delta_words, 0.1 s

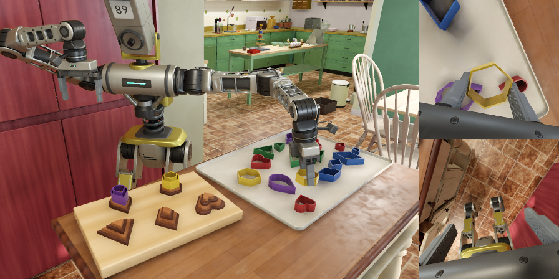R -417 294 1021, 0 100 0, -99 0 15, 110. L 294 472 824, 18 98 0, 0 0 -100, 59. Base. Camera 546, 0 40 92, 100 -1 0

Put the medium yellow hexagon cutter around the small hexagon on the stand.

R right 0 L left 55 up 14 near 2 cw 3 close 4 B500500500
